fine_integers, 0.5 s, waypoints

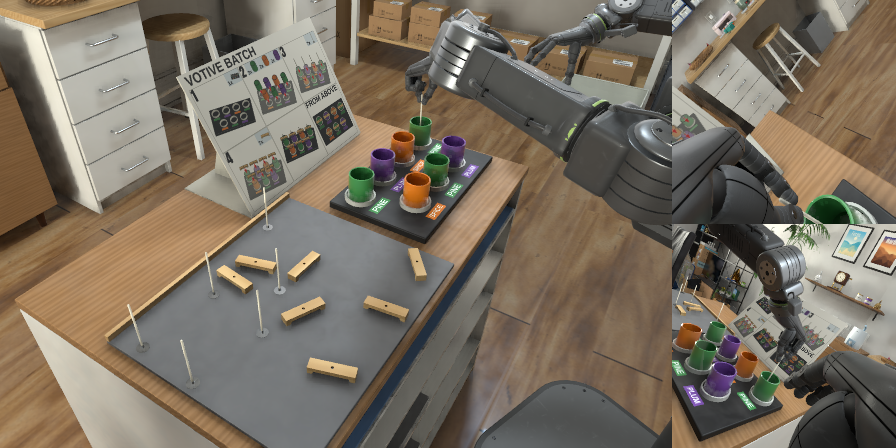R 520 -257 186, -3 44 -90, 59 73 34, 81, tips 13 -10 103, 18 89 104, 3 90 105, -11 90 102, -24 88 86. L 671 -20 132, 0 1 -100, -99 -11 0, 0, tips 12 -33 104, 14 -47 105, 5 -36 61, -8 -34 54, -18 -33 49. Base. Camera -129 807 662, 63 -46 -62, -59 -81 1
51986,-25709,18644,-8931,-27636,-6288,8060,1255,-1036,10329,1770,8900,10427,333,8963,10528,-1052,8991,10217,-2364,8785,8575,67065,-1998,13165,-23377,20917,37,0,1172,-3333,10418,1350,-4664,10547,524,-3629,6100,-794,-3399,5445,-1818,-3307,4912,0,0,0

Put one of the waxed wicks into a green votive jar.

51973,-25701,18653,-8931,-27643,-6276,8060,1252,-1034,10329,1776,8898,10428,330,8961,10529,-1056,8989,10218,-2368,8783,8577,67084,-2011,10754,-23377,20917,32,2,1272,-3533,10418,1353,-4503,10499,520,-3621,6155,-799,-3414,5525,-1808,-3308,4902,-9,7,0
